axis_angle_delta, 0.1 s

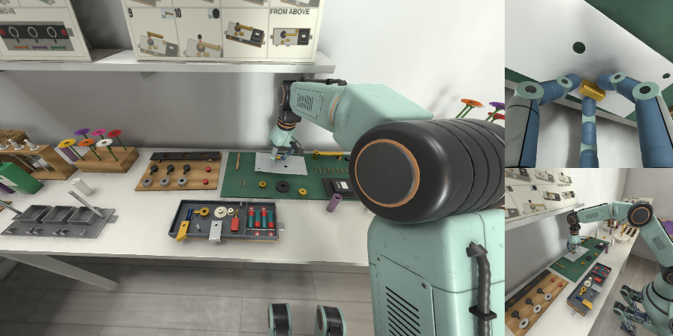R 599 137 35, 11 6 -99, 3 100 6, 25, tips 0 -20 147, 17 10 146, -18 10 147. Base. Head 3 45. Camera 103 214 468, 70 3 -71, 5 -100 0

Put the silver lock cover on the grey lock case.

position: 0.0 0.0 -0.1; rotation: -0.33 -0.95 0.02 0.1; gripper: 1.6; thumb: 0.0 0.6 0.0; index: -0.3 -0.2 0.1; middle: 0.5 -0.2 0.0
base: 0.0 0.0 0.0
